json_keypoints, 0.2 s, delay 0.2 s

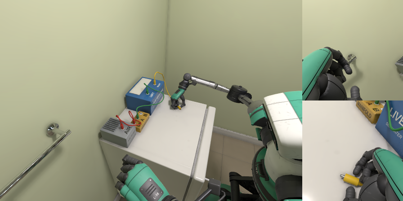R 540 -372 848, -30 29 -91, 73 69 -2, 14, tips 17 27 106, 17 67 108, 6 43 74, -10 41 66, -21 39 60. L 579 264 1142, 59 -27 -76, -69 32 -65, 14, tips 17 -27 107, 17 -67 108, 6 -43 74, -10 -41 66, -21 -39 60. Base. Camera 463 426 1553, 26 -73 -63, -95 -33 -1
{"right": {"points": [576.5, -407.2, 956.9, 528.2, -383.8, 848.2, 552.7, -360.7, 847.6], "thumb": [17.1, 26.6, 106.4], "index": [17.5, 67.0, 107.7], "middle": [6.3, 43.5, 73.8], "ring": [-9.7, 40.8, 65.8], "little": [-20.9, 39.2, 59.8]}, "left": {"points": [508.0, 296.2, 1233.7, 567.0, 269.0, 1131.4, 590.3, 258.4, 1153.3], "thumb": [17.4, -26.5, 106.8], "index": [17.3, -67.3, 107.7], "middle": [6.0, -43.2, 74.1], "ring": [-10.0, -40.5, 65.8], "little": [-21.4, -39.3, 59.6]}, "base": [0.0, 0.0, 0.000]}

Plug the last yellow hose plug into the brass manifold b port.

{"right": {"points": [576.9, -407.2, 955.0, 528.6, -383.9, 846.4, 553.2, -360.6, 845.7], "thumb": [17.5, 26.1, 105.9], "index": [17.5, 66.8, 107.6], "middle": [6.3, 43.5, 74.7], "little": [-20.7, 39.3, 60.0]}, "left": {"points": [508.0, 296.2, 1233.7, 566.9, 269.1, 1131.3, 590.4, 258.3, 1153.4], "thumb": [17.1, -25.8, 106.4], "index": [17.3, -67.0, 107.7], "middle": [5.8, -43.4, 74.3], "ring": [-10.1, -40.6, 66.0], "little": [-20.8, -39.3, 58.9]}, "base": [0.0, 0.0, 0.001]}
